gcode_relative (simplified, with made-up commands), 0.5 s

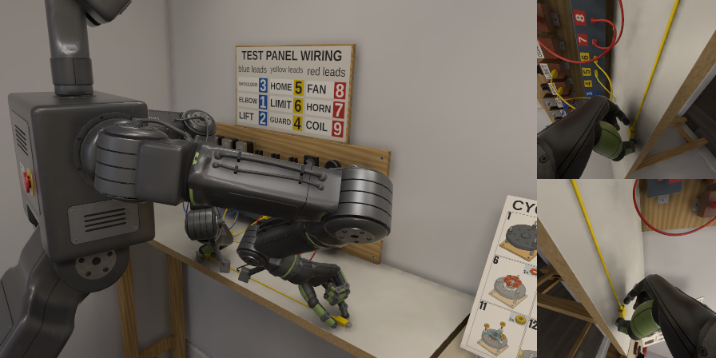R 413 -279 12, 14 -69 -71, 98 20 0, 16, tips 14 25 124, 15 68 126, 6 43 74, -10 40 66, -21 39 60. L 339 131 12, -10 70 -71, -99 -15 -1, 16, tips 14 -25 124, 15 -68 125, 6 -43 74, -10 -40 66, -21 -39 60. Base. Camera -156 -803 509, 57 77 -27, 80 -59 1

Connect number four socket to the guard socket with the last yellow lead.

T1 G91 G1 X0.7 Y-0.6 Z2.7 A0.0 B0.0 C0.0 S2.5
T1 M100 (thumb) -1.0 8.7 0.4
T1 M100 (index) 1.1 -11.0 -0.7
T2 G91 G1 X0.4 Y0.1 Z2.8 A0.0 B0.0 C0.0 S3.8
T2 M100 (thumb) -0.3 -9.5 0.5
T2 M100 (index) -0.7 7.9 -0.2
